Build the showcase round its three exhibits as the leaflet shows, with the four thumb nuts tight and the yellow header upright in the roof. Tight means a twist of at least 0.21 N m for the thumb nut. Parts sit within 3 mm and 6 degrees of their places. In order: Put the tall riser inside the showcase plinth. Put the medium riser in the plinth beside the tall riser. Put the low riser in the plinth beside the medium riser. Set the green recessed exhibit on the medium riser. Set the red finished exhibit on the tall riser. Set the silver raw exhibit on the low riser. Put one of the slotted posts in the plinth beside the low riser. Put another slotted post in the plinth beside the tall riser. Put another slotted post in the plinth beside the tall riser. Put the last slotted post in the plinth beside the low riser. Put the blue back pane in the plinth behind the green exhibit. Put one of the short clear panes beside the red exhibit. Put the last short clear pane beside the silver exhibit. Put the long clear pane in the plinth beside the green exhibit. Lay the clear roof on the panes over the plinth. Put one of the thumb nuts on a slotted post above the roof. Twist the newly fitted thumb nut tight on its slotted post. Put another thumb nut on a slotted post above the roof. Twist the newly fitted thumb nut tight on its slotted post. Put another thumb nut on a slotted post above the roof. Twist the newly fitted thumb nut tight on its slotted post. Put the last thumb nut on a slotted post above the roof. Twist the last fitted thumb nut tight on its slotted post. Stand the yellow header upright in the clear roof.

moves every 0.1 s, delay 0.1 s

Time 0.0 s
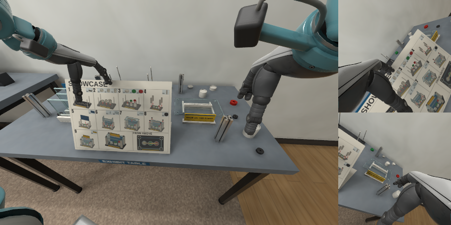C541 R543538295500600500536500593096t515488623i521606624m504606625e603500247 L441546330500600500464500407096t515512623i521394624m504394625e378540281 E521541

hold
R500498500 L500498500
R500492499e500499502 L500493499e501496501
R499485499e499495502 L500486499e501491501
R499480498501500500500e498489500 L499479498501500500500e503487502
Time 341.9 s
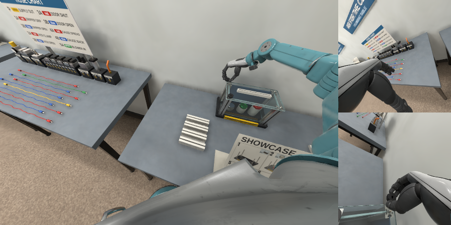C552 R591600393499600500438499579019t515530624i525563625m506564625e611541305 L382544283500600500535500406096t515512623i521394624m504394625e371544210 E480552

R512514503
R505513501
Rt503522492i497489496m500489495
Rt502517494i498491497m500491496
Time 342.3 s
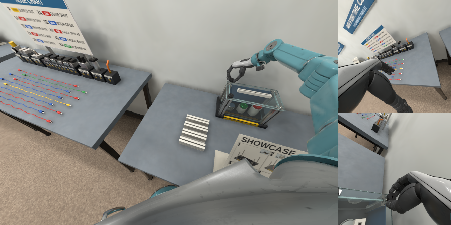C552 R597603394500600500435500576019t515530624i525563625m506564625e607544308 L382544283500600500535500406096t515512623i521394624m504394625e371544210 E480552

R500500501
Rt502518495
Rm500492497
hold
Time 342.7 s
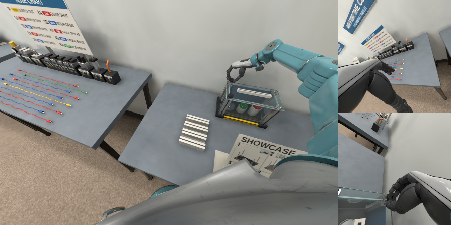C552 R597603394500600500435500576019t515529624i524563625m506563625e606544309 L382544283500600500534500406096t515512623i521394624m504394625e371544210 E480552

hold
R500502499
R499505499
R499506500
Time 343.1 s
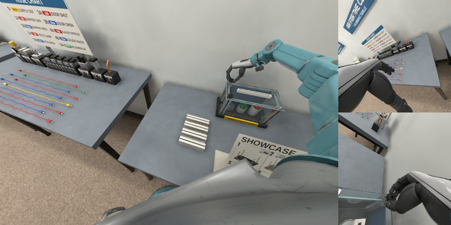C552 R597603394500600500435500576019t515529624i524563625m507563625e606544309 L382544283500600500534500406096t515512623i521394624m504394625e371544210 E480552

R499505500
R500504500
R500503500
R500502500
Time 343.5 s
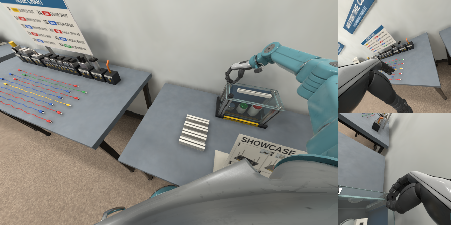C552 R597606394500600500435500576019t515529624i524563625m507563625e606545309 L382544283500600500535500406096t515512623i521394624m504394625e371544210 E480552

Rt502521493i498490497m499490496
Rt503524492i498489497m499489495
R500502500t503526491i498488496m499488495
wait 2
R500502500499514500500e512492490
R501502500499529500500
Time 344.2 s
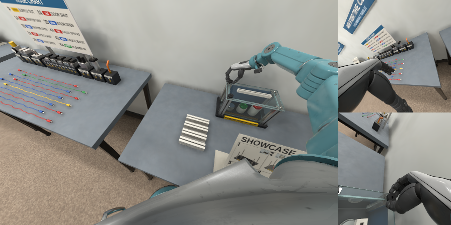C552 R597606394500600500436500577019t515529624i524562625m506563624e606545309 L382544283500600500535500406096t515512623i521394624m504394625e371544210 E480552

R501502500500535500500
R500502500500535500500
R500502500500535500500
R500502500500536500500
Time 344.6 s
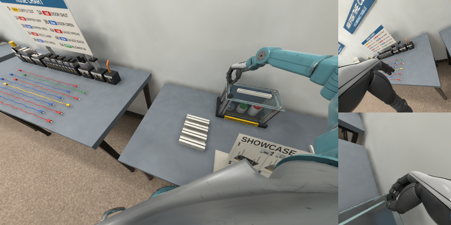C552 R597606394500600499486501599019t515529624i524562625m506563624e613539303 L382544283500600500535500406096t515512623i521394624m504394625e371544210 E480552

R500502500501538500500
R500502500501540500500
R500502500500544500500
R500502501500548500500
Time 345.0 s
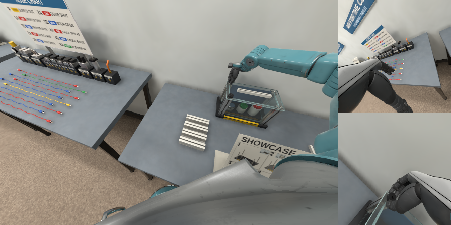C552 R597606394499600500534500594019t515529624i524562625m506563624e612538304 L382544283500600500535500406096t515512623i521394624m504394625e371544210 E480552

R500502501500551499500
R500502500500552499500e459502531
R500502500500550499500
R500501501500546499500
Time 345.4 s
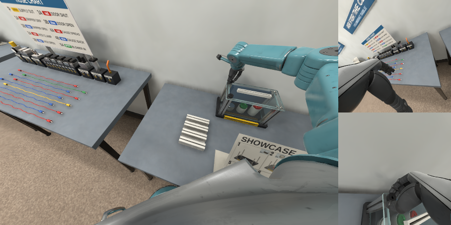C552 R597606395499600500588500548019t515529624i524562625m506563624e600539313 L382544283500600500535500406096t515512623i521394624m504394625e371544210 E480552

R500501501499539499500
R500499500500524500500
R500498500500509500500
R500498500
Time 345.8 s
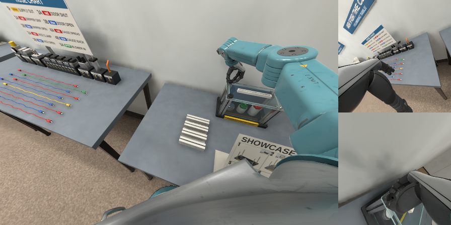C552 R597605394499600500600501505019t514529624i524562625m506563625e583542322 L382544283500600500535500406096t515512623i521394624m504394625e371544210 E480552

R500498500t504524492i498490497m500489495
Rt504526490i498489496m500488494
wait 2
R500499500t503519494i498492497m500491496
R500500500t501505499i499498499m500497499
Rt500499500i500501500m500501500
Rt500499500i500501500
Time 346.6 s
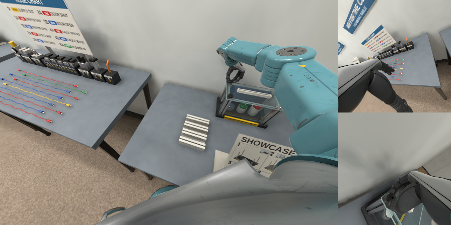C552 R597606394500600500600500505022t514527625i524564625m506564625e582542322 L382544283500600500535500406096t515512623i521394624m504394625e371544210 E480552

R500500500500499500500t500499500i500502500m500502500
R500500500500496500500t500498500i500502500m500502500
R500500500500482500500t500494500i500506500m500506500
R501500500500467500500t501494500i500507500m500508500
R501500499500457500500t501496500e548488476
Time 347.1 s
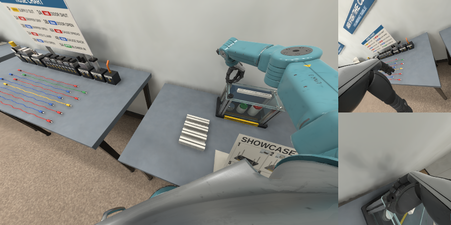C552 R597605395500600500597500522030t514523625i524568625m507569625e592540318 L382544283500600500534500406096t515512623i521394624m504394625e371544210 E480552

R501501499500452500500t501499500m500502500
R500501499500450501500
R500500499500449501500
R501500499500451500500
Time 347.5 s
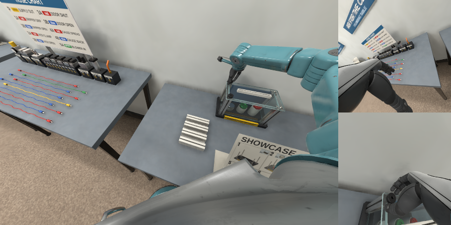C552 R597606394500600500568500573037t515521625i524572625m507573625e605538310 L382544283500600500534500406096t515512623i521394624m504394625e371544210 E480552

R501500499500455500500
R501500500500459501500
R501500501500462501500
R502500501500465501500
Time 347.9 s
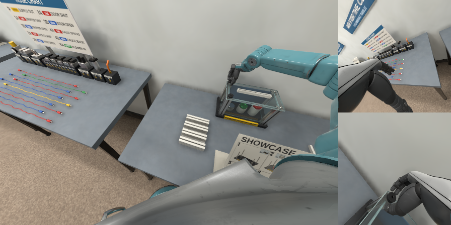C552 R597606394500600499509501600036t515521625i524572625m506572625e614539302 L382544283500600500535500406096t515512623i521394624m504394625e371544210 E480552

R501500501500466500500
R501499501500464500500
R500499501501462500500e481517518
R499500500501468501500
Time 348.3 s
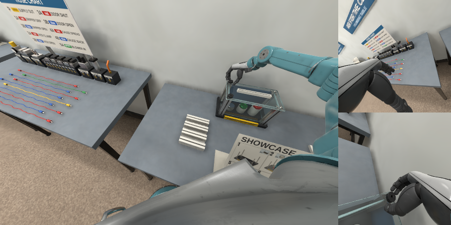C552 R598605394501600499459501591036t515521625i524572625m506572625e612542304 L382544283500600500535500406096t515512623i521394624m504394625e371544210 E480552

R499502499500483500500
R500500500500495500500
hold
hold
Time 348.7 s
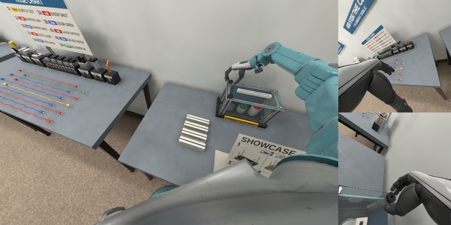C552 R597605394500600500435500576036t515521625i524572625m506572625e606546309 L382544283500600500534500406096t515512623i521394624m504394625e371544210 E480552

R499502499t500503500i500499501m500499501
Rt500506500i500493501m500493501
R500501499500501500500t500506500i500490500m500490500
Rt500505500i500493500m500494500
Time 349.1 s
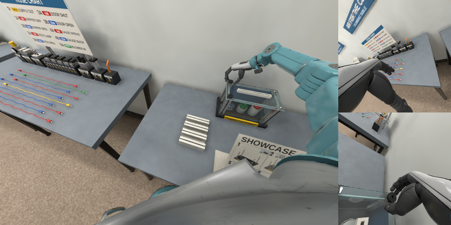C552 R597606394500600500435500576032t515523625i524571626m506571626e606546309 L382544283500600500535500406096t515512623i521394624m504394625e371544210 E480552

R500500500500501500500t500505500i500496500m500499500
R500500500500501499500t500501499i499497499m500498499
R501500500500504499500t500507498i499494498m500494498
R501500500500508500500t501513496i498492497m499491497
